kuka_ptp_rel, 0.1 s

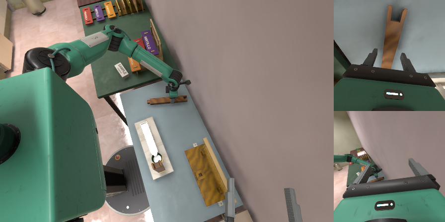R joints 15 65 -2 128 -63 37 -35, 508 -233 591, 47 88 -7, 88 -48 1, 110. L joints 46 51 -82 91 -117 70 29, 495 336 52, -9 3 -100, -26 -97 -1, 68. Torso joints 828. Camera 339 -165 984, 9 41 -91, 95 -32 -5

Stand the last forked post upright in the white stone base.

L: PTP_REL {A1 -0.50, A2 -0.69, A3 -0.16, A4 -1.21, A5 -0.30, A6 -0.74, A7 -0.28}
